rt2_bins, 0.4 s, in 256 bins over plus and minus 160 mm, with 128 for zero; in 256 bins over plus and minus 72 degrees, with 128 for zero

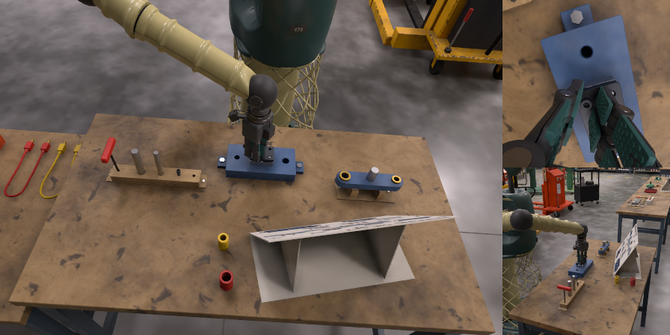R 630 -205 952, 0 0 -100, -73 68 0, 19. Camera 1292 -349 1744, -60 12 -79, 13 99 6

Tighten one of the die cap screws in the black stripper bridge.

0 128 128 128 128 128 128 255
